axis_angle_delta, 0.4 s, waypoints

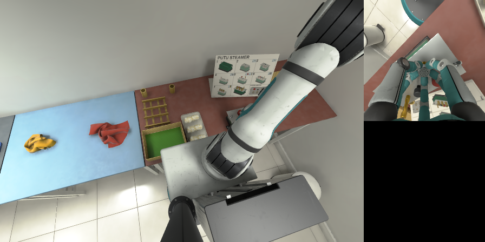R 263 -307 147, 0 0 -100, 99 -12 0, 23, tips 0 -19 146, 17 -6 147, 11 15 146, -12 16 146, -19 -6 147. Base. Camera 0 168 936, 42 -11 -90, -27 -96 0

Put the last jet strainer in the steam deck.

position: 0.0 0.1 -1.7; gripper: 0.8; thumb: 0.0 1.2 -0.6; index: -1.9 0.5 -1.1; middle: -1.0 -1.6 -1.0; ring: 0.9 -1.6 -0.9; little: 1.9 0.7 -1.1
base: 0.0 0.0 0.0
